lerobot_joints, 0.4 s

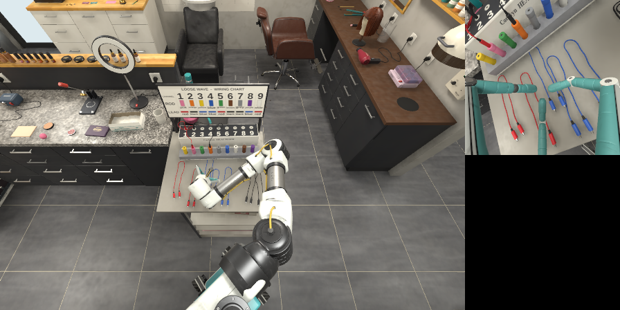R joints 69 54 -109 128 27 -90 -79, 516 -276 983, 45 -35 -82, -84 15 -52, 24, tips 0 -18 168, 17 9 168, -16 9 168. Torso joints 533. Base. Head -42 57. Camera 27 -55 2044, 40 -35 -85, -66 -75 0
{"j1.pos": 69.2, "j2.pos": 54.0, "j3.pos": -108.8, "j4.pos": 128.0, "j5.pos": 27.1, "j6.pos": -90.3, "j7.pos": -78.6, "grip.pos": 14, "thumb_x.pos": 0.0, "thumb_y.pos": -18.4, "thumb_z.pos": 167.6, "index_x.pos": 16.5, "index_y.pos": 9.1, "index_z.pos": 167.6, "middle_x.pos": -16.0, "middle_y.pos": 8.9, "middle_z.pos": 167.6, "t1.pos": 533.5, "forward.pos": 0.0, "left.pos": 0.0, "turn_left.pos": 0.0, "pan.pos": -41.5, "tilt.pos": 57.5}

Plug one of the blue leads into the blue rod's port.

{"j1.pos": 64.0, "j2.pos": 55.6, "j3.pos": -110.1, "j4.pos": 129.4, "j5.pos": 29.3, "j6.pos": -85.8, "j7.pos": -77.9, "grip.pos": 14, "thumb_x.pos": 0.0, "thumb_y.pos": -18.5, "thumb_z.pos": 167.7, "index_x.pos": 16.4, "index_y.pos": 9.0, "index_z.pos": 167.4, "middle_x.pos": -16.4, "middle_y.pos": 9.2, "middle_z.pos": 167.2, "t1.pos": 533.5, "forward.pos": 0.0, "left.pos": -0.1, "turn_left.pos": 0.0, "pan.pos": -41.4, "tilt.pos": 57.5}
